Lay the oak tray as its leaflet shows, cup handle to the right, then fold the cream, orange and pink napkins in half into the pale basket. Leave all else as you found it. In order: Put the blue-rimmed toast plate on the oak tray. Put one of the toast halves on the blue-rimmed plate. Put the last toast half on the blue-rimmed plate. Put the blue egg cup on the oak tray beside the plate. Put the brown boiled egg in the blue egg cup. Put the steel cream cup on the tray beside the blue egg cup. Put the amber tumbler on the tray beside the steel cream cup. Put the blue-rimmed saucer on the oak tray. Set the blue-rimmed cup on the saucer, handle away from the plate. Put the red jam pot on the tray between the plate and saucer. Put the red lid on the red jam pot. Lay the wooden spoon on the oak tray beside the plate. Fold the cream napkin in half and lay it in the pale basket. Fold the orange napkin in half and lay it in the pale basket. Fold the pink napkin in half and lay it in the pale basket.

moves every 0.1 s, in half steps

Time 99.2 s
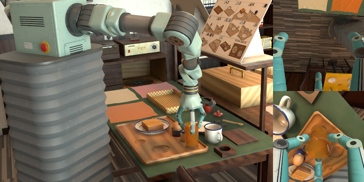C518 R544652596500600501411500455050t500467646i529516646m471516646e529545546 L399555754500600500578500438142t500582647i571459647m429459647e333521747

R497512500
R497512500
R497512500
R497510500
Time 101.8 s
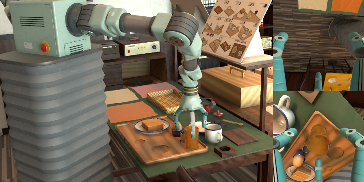C518 R544652596500600501411501455116t500433647i557533647m443533647e529545546 L399555754500600500578500438142t500582647i571459647m429459647e333521747

R504444516t500484500
R516456538500502500500t500494500
R524474558500504500500
R532488573
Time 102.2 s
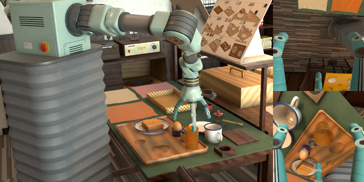C518 R545645599500600501410501456142t500418647i570540647m430540647e529544546 L399555754500600500578500438142t500582647i571459647m429459647e333521747

R534494582499504501500e540526565
R537496585500504500500e539524569
R536496583500504500500e539520575
R534496582500504500500e536522578
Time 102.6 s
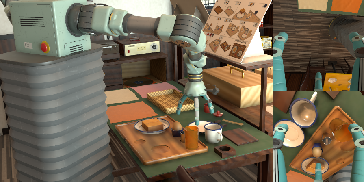C518 R552645614500600500409500458142t500418647i570540647m430540647e535548556 L399555754500600500578500438142t500582647i571459647m429459647e333521747

R534496582499504499500
R534498582499504499500
R536500583501506499500
R533508578
